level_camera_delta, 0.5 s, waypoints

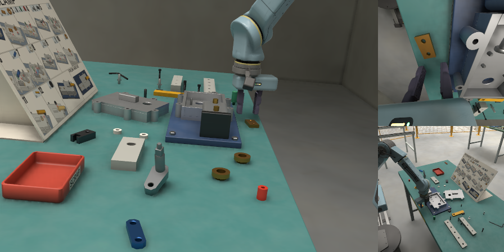R 156 286 1037, 0 100 0, -99 0 -17, 31. Base. Camera 317, 3 31 95, 100 -8 0

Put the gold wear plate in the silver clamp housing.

R503492490500501500500
